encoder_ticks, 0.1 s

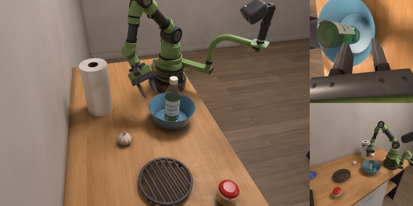R joints 12 38 128 -94 -48 -117, 271 55 137, 15 61 -78, 77 -56 -29, 36. Camera 932 488 707, -67 -41 -62, -53 85 0
2190,2477,3502,981,1506,714,36

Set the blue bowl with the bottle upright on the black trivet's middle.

2199,2568,3452,1046,1512,698,36
